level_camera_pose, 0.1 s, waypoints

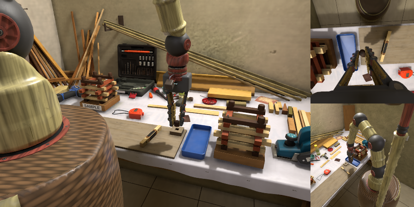R 70 388 732, 1 100 1, -94 0 35, 20. Base. Camera 503, -1 40 92, 100 3 0
R518597433501600501406500535020 B500500500

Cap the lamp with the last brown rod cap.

R530583427501600501406500535000
